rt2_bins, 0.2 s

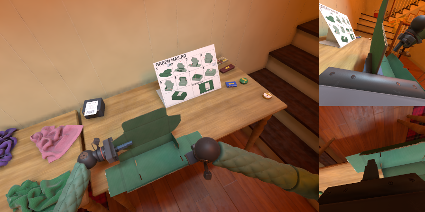R 535 -138 883, 33 0 -94, 1 100 0, 0. L 726 113 917, 0 -100 0, -100 0 1, 3. Base. Camera 239 74 1659, 64 -18 -75, -39 -92 -11

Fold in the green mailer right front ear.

0 108 119 110 129 120 129 254 128 128 128 128 128 128 255 128 128 128
